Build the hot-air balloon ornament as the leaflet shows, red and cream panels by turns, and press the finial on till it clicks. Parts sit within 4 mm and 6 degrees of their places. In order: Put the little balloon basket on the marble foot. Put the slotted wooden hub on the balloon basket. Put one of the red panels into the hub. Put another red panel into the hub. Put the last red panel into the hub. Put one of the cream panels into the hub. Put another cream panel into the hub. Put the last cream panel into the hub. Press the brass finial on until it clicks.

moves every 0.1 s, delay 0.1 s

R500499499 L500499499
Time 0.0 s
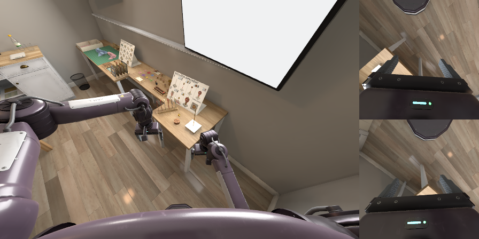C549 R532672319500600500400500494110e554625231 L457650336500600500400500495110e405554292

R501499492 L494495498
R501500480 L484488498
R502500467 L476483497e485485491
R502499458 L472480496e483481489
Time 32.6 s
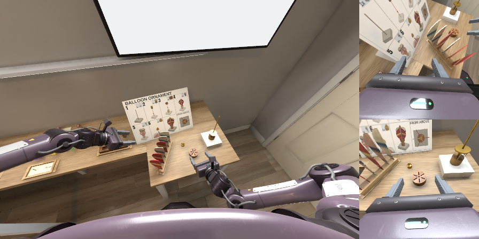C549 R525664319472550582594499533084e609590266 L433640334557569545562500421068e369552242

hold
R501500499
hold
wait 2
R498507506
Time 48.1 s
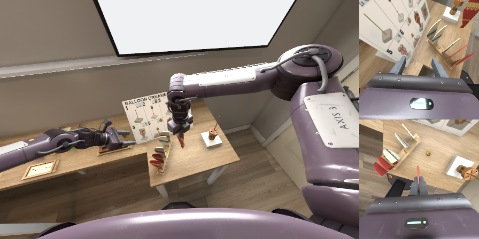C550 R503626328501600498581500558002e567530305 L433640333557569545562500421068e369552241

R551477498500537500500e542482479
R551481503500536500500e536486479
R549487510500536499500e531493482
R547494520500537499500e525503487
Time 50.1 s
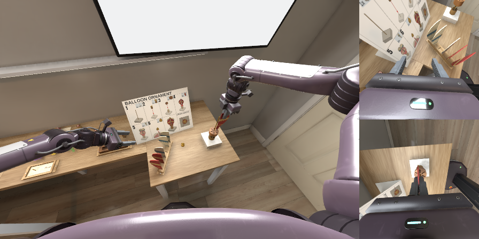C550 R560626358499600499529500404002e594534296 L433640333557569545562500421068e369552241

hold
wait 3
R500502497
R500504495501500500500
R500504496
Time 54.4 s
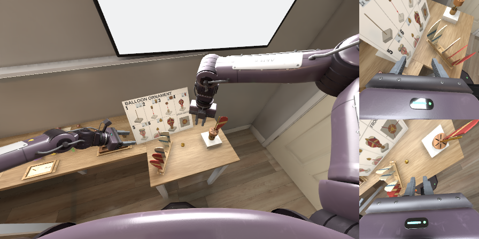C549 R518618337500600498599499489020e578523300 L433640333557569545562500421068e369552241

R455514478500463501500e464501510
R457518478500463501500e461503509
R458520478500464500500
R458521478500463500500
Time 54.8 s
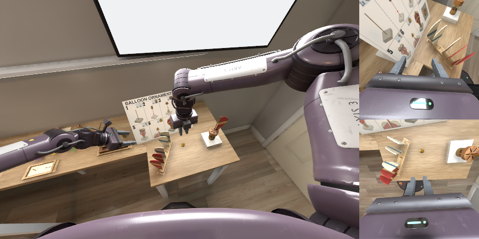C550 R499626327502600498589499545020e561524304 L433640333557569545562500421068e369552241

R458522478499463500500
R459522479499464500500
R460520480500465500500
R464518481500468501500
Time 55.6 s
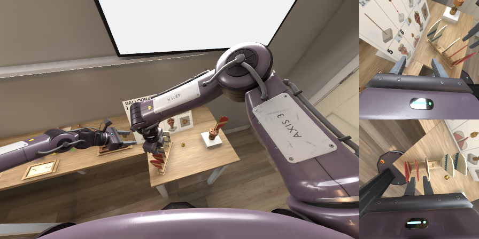C549 R470641314504600500524499597020e530530302 L434640334557569545562500421068e370552242

R498501497500497501500e499509502
R500500499e499505501
Re498503500
R500499499500500500500
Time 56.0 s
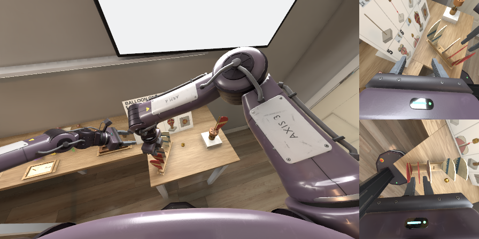C549 R469641313503600500521500598020e530532302 L433640334557569545562500421068e369552242

hold
hold
hold
R502500499
hold
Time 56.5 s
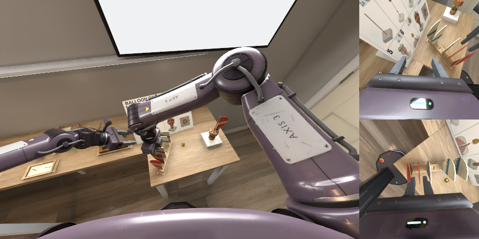C549 R469641313503600500521500598020e530532302 L433640334557569545562500421068e370552242

R502500498
R502500499
R502500499
hold
hold
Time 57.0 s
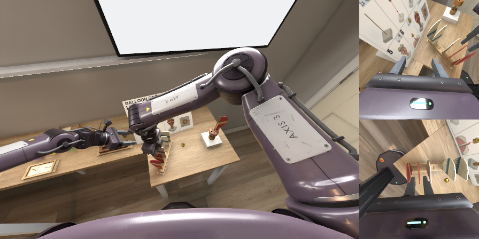C549 R470641313503600500521500598020e530532302 L433640334557569545562500421068e370552242

R501509499e499514503
R502520499e499525505
R503526499e500530505
R502526499e498528503
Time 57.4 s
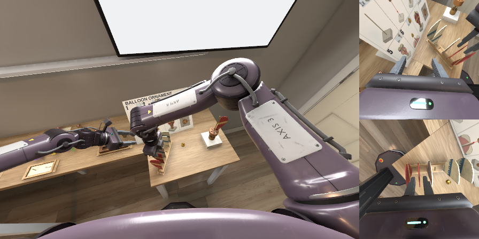C549 R470647313503600499521500598020e531537304 L433640334557569545562500421068e370552242

R502521499
R502514499
R501507498
hold
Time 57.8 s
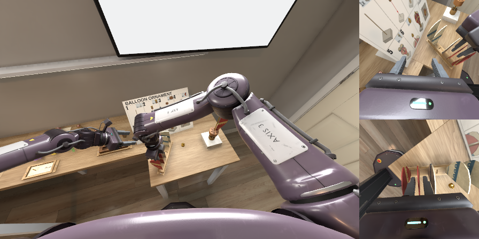C549 R470656313504600499521500598020e530546304 L433640333557569545562500421068e370552242

hold
R502499500500500500480
hold
hold
hold
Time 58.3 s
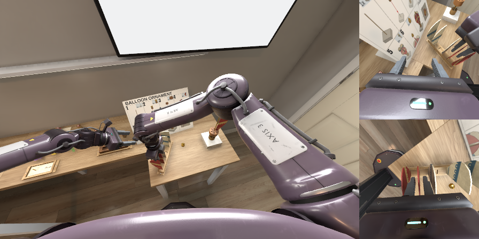C549 R470656313504600499521500598020e530546304 L433640333557569545562500421068e370552242

hold
hold
hold
hold
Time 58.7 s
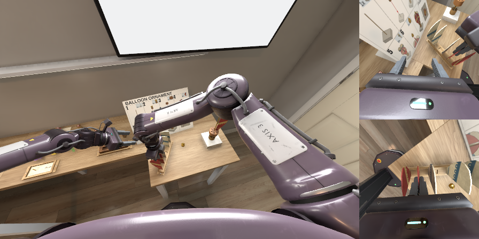C549 R470656313504600499521500598002e530546304 L433640334557569545562500421068e370552242

hold
hold
R500498499
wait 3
R500486500
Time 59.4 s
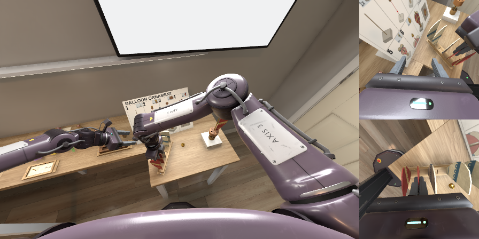C549 R470656313504600499521500598002e530546304 L433640333557569545562500421068e370552242

R500472500
R500459499
R503452498
R512449501500502500500
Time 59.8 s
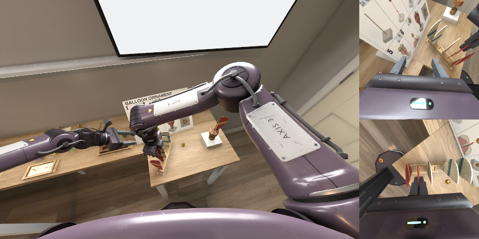C549 R470643313503600500521500598002e532540304 L434640333557569545562500421068e370552242

R523450504499504500500
R537459508499506500500
R549469511500508500500
R554474512500509500500
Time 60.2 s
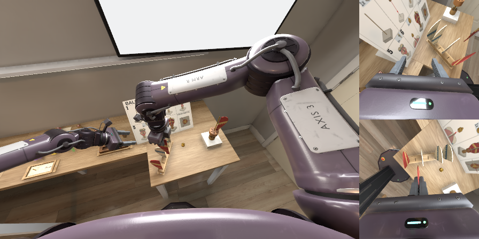C549 R485622317503600500530499596002e552525305 L434640334557569545562500421068e370552242

R554476513500509500500e546477490
R554479517500509500500e541477486
R552482521500510500500e539487487
R549488529500510500500e533496490
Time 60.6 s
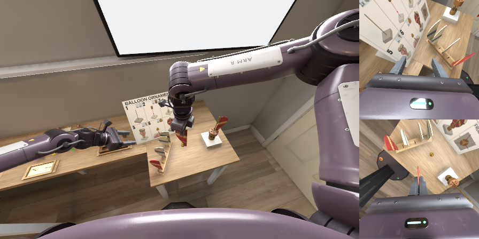C549 R505613324502600500541500591002e567518301 L433640333557569545562500421068e369552242

R546495536500510500500e523501493
R541502543500510500500
R536507547500510501500
R531511549501510501500
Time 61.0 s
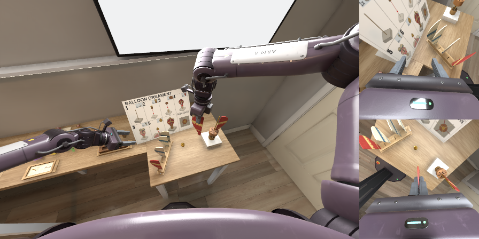C549 R523612341501600499555501584002e578518298 L433640334557569545562500421068e369552241

R528514548501509500500
R527515545501508500500
R526515537501507500500
R526517514501505500500
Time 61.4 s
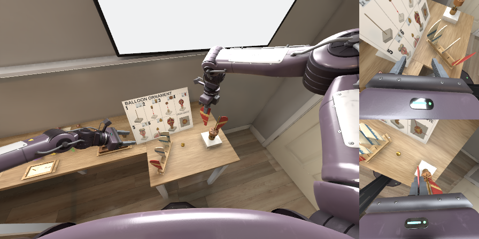C550 R537619364500600498567501575002e574526302 L433640333557569545562500421068e369552241

R524517492
R518513485
R511507489
R505504493
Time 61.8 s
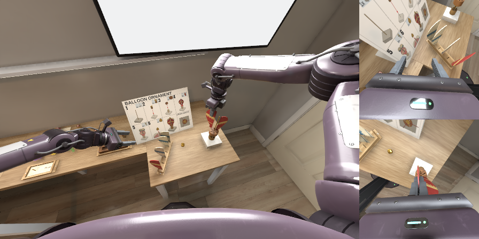C549 R545625361500600499568500573002e581528301 L433640333557569545562500421068e369552241

R503503496
R502501498
hold
hold
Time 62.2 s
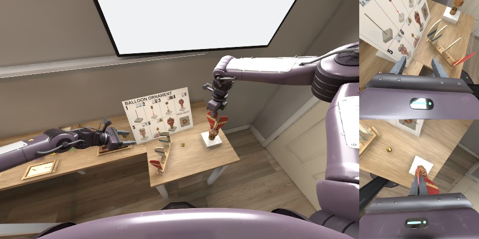C550 R546626360500600499568501573002e583528300 L433640333557569545562500421068e369552241

hold
hold
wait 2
R503502500
R505504501501499500500
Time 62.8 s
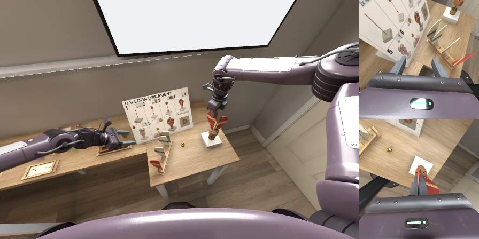C550 R546625360500600499568500573002e582528300 L433640333557569545562500421068e369552241

R504504500
R502503499
R501504499
R501504499
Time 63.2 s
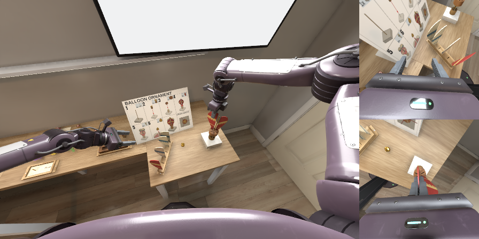C550 R547628360500600500567500574002e583529300 L433640333557569545562500421068e369552241

R501504498
R501504499
hold
hold
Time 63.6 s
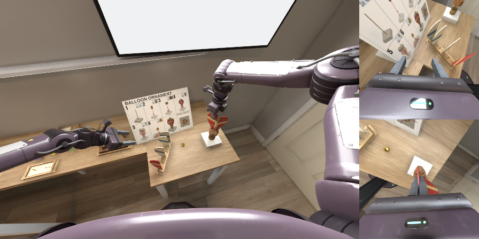C550 R547630360500600500567500574002e583530301 L433640333557569545562500421068e369552241

hold
R501502499500502500500
R501505499500503500500e499509503
R501506499500503500500e501513503
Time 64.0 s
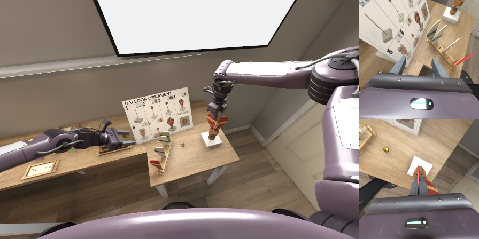C550 R547631361501600500569500572002e583532301 L433640333557569545562500421068e369552241

R502506499e500512503
R502505499500499500500
R501503498500498500515
R500501498
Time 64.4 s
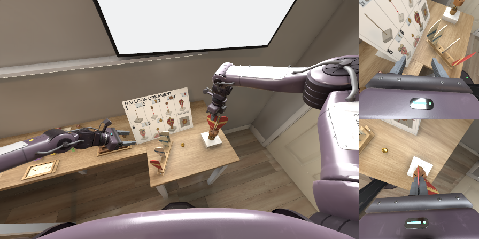C550 R547633361501600499569500572002e583535302 L433640333557569545562500421068e369552241

hold
hold
hold
hold
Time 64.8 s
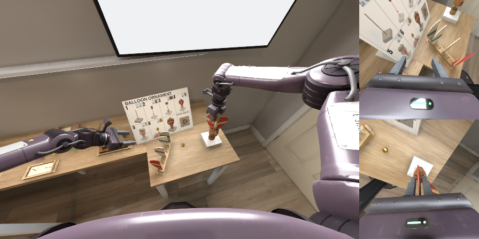C550 R547633360501600499569500573017e583535302 L433640333557569545562500421068e369552241

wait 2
R500487499
R499472499500500500503
R496459498501503500500
R490457494500508500500
